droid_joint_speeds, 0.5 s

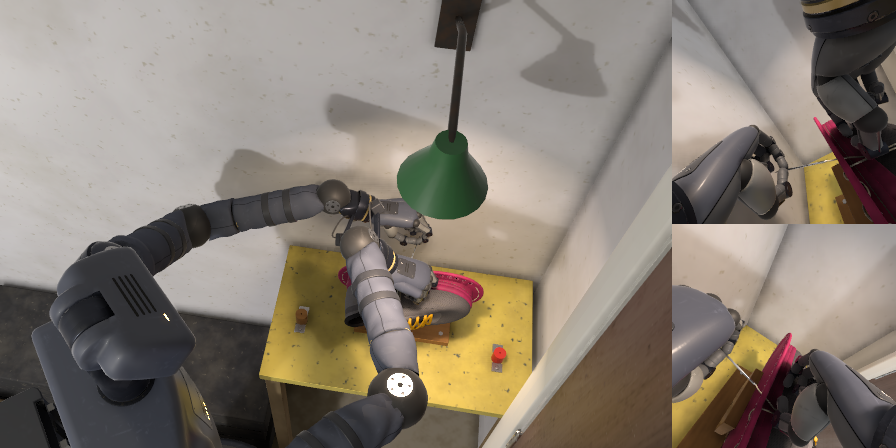R joints 85 -4 -96 69 50 -95 116, 611 62 210, 9 5 -99, 77 -64 4, 5, tips 17 33 106, 18 62 108, 6 44 74, -10 40 66, -21 39 59. L joints 40 33 -34 85 66 -36 -15, 685 140 217, 39 -38 -84, -70 46 -54, 0, tips 16 -39 106, 19 -50 108, 7 -43 68, -10 -41 61, -22 -40 55. Torso joints 767. Base. Camera 119 -448 1487, 28 47 -83, 87 -50 1

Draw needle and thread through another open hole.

[0.00, 0.00, 0.00, 0.00, 0.00, 0.00, 0.00, 0.94, 0.000, 0.000, 0.000, 0.000, 0.000, 0.000, 0.000, 0.000, 0.000, 0.000, 0.000, 0.000, 0.000, 0.000, 0.000, -0.05, -0.06, 0.04, 0.08, -0.33, -0.02, 0.35, 1.00, 0.000, 0.000, 0.000, 0.000, 0.000, 0.000, 0.000, 0.000, 0.000, 0.000, 0.000, 0.000, 0.000, 0.000, 0.000, 0.000, 0.000, 0.000, 0.000]
